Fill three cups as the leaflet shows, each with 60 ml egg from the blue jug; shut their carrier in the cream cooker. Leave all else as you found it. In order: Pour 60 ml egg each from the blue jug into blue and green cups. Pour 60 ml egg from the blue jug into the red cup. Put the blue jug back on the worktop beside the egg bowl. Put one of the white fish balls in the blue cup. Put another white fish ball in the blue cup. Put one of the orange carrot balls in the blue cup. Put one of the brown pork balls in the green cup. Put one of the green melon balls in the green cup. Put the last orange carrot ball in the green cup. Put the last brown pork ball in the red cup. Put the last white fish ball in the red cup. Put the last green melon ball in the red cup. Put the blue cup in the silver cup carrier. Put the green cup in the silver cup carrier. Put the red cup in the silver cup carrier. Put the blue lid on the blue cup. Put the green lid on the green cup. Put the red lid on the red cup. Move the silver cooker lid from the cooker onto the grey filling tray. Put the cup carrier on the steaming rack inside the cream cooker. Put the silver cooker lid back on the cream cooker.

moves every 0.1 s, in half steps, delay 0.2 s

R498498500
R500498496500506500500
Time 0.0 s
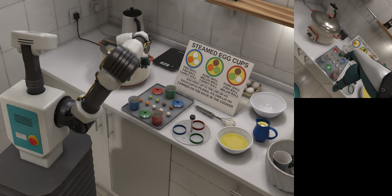C537 R489737615500600500541500591096t515488623i521606624m504606625r487607622l472604602e481666516

R507498486500514500500
R512496477500522500500
R516496469500530500500
R521498463498534502500
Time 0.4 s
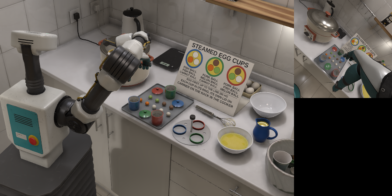C537 R491737613499600500547500588096t515488623i521606624m504606625r487607622l472604602e481666515

R523498461498536502500
R523498461498536500500
R523498463498536500500
R521498463498536500500
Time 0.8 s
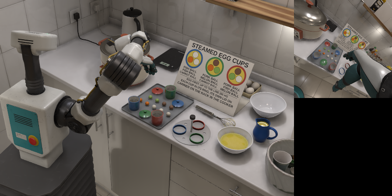C537 R496737605498600500568501573096t515488623i521606624m504606625r487607622l472604602e482669510

R521498463498536500500
R523498463498536502500
R523498463498536502500
R523500463496536502500
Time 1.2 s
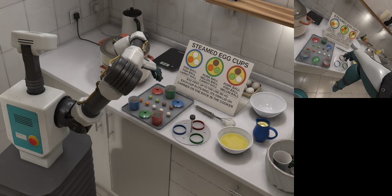C537 R501737596497600500585502552096t515488623i521606624m504606625r487607622l472604602e483671506

R523498463496536500500
R523498463498536500500
R523498461498536500500
R521498463498534502500
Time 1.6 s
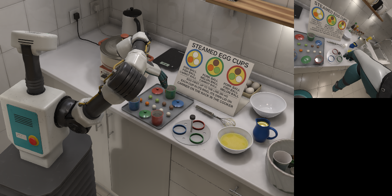C537 R507737588496600500596504528096t515488623i521606624m504606625r487607622l472604602e486674503

R520498465498534502500
R518498471498530500500
R511498481498522500500
R505498490498512500500
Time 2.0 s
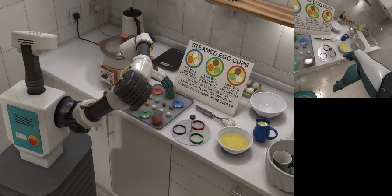C537 R512737580495600501600505502096t515488623i521606624m504606625r487607622l472604602e490680500

R500498496
hold
hold
hold
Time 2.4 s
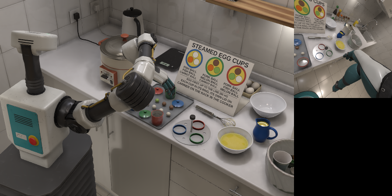C537 R513738577495600500600505494096t515488623i521606624m504606625r487607622l472604602e492681500

hold
R498496504
R496494506
hold
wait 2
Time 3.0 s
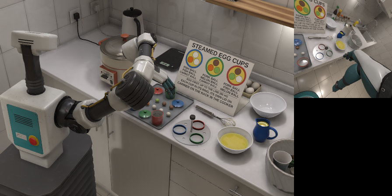C537 R513737578495600500600505495096t515488623i521606624m504606625r487607622l472604602e491681500

hold
R498494502
R496482502e504490496
R496464500e502470496
R496448500e500456496
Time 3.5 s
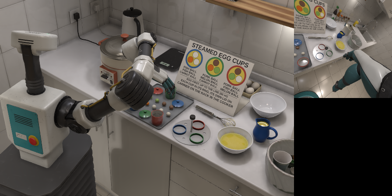C537 R513737578495600500600505495096t515488623i521606624m504606625r487607622l472604602e491680500

R496444502e496452498
R496450502e500456498
R498454504e504460498
R500458504e506462498
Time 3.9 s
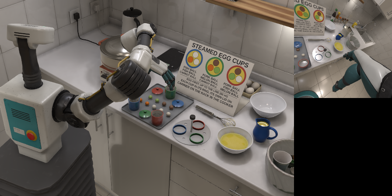C537 R513726577495600500600505495096t515488623i521606624m504606625r487607622l472604602e489670500

R500460504e506462498
R498462504e508464499
R498470504e512466501
R498484504e514482499
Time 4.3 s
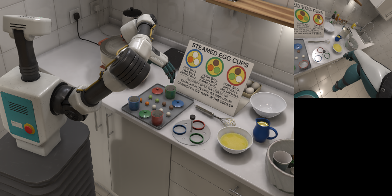C537 R513718578495600500600505495096t515488623i521606624m504606625r487607622l472604602e488660500

hold
hold
hold
hold
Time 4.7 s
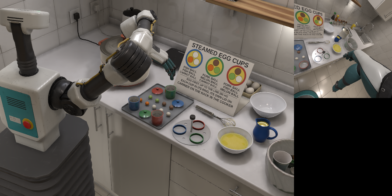C537 R513715578495600500600505495096t515488623i521606624m504606625r487607622l472604602e489654501

hold
R498498506502502502500
R499506520509506511500
R499516538518512523500
R502524554528520536500
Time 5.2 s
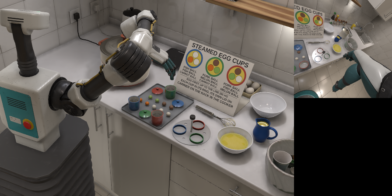C537 R513715578494600501600506494096t515488623i521606624m504606625r487607622l472604602e489655501

R505532571535530548500
R514536581540542557500
R526538584542554563500
R543540581541562569500
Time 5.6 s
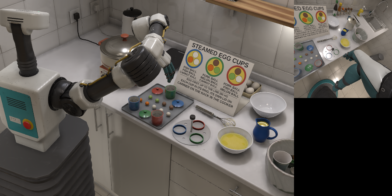C537 R512720589471593522593533483096t515488623i521606624m504606625r487607622l472604602e498662504

R559546572539570571500
R576552557533574570500
R590556538528574566500
R593560520522572558500
